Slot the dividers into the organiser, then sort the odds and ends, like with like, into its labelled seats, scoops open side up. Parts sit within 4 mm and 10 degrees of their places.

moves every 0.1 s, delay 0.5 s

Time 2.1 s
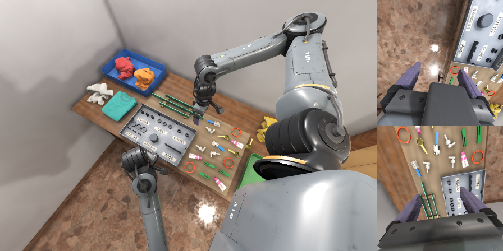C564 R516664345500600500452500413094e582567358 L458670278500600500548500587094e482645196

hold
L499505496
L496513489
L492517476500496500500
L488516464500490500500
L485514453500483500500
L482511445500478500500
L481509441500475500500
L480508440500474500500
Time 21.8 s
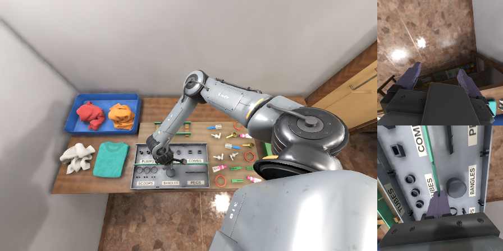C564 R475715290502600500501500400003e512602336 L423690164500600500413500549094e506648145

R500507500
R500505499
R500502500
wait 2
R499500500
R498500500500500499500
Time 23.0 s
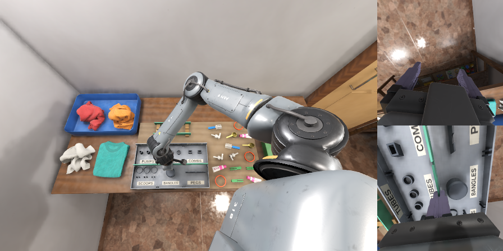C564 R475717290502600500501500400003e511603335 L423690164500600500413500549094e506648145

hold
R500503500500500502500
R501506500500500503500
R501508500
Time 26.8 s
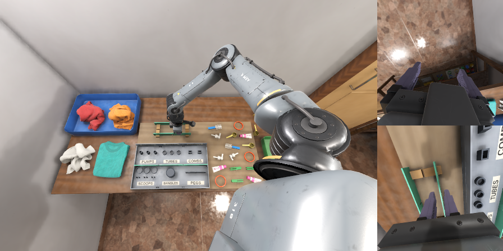C564 R486715341500600500501500400022e536591353 L423690164500600500413500549094e506649145

R501513500e495504497
R501516499
R499515499
R500512499
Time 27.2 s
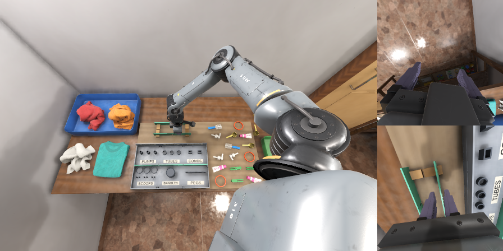C564 R486715341500600500501500400022e536591353 L423690164500600500413500549094e506649145

R500508500
R500504501
hold
hold
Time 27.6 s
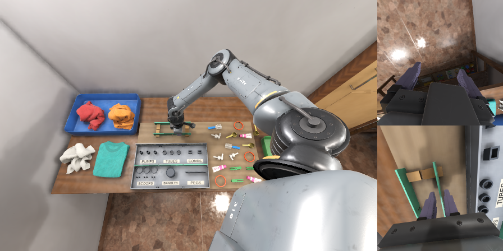C564 R486721341500600501501501400022e533594351 L423690164500600500413500549094e506648145

R500500500499500500478
hold
R500500500
hold
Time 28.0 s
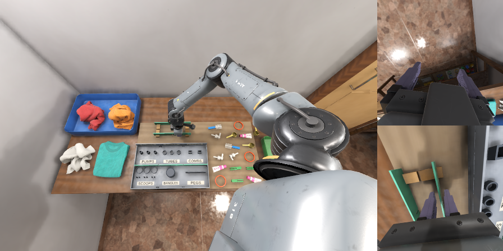C564 R486723341500600500501500400022e533596350 L423690164500600500413500549094e506648145

hold
hold
hold
hold
R500489500
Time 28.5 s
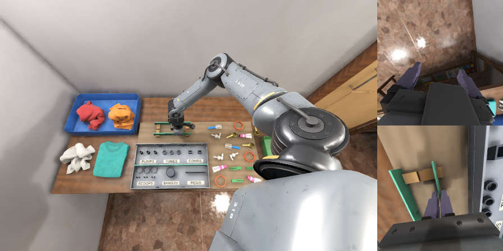C564 R486723341500600500501500400004e533596350 L423690164500600500413500549094e506648145

R500477500500499500500
R500469500500494500500
R501466495500488500500
R502468484500477500500e504477507
R505472473500466500500e500478505
R506481464499462500500e495485502
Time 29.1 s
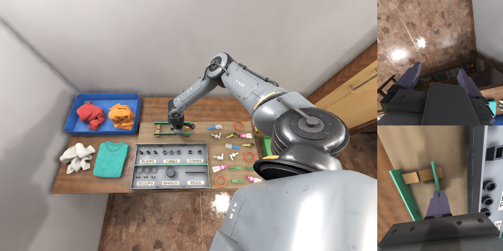C564 R487720341500600500502500400003e535593352 L423690164500600500413500549094e506648145

R508490458499462500500e495498499
R507495455499462500500e494507497
R508498456499462500500e488507495
R507501460499462501500e482502494
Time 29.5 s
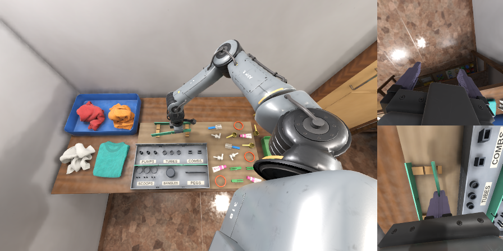C564 R487706336500600500528500404003e537583355 L423690164500600500413500549094e506648146

R506504465499462501500e485507493
R505508471499464501500e489514492
R504512478499468501500e490513493
R502514488500480501500
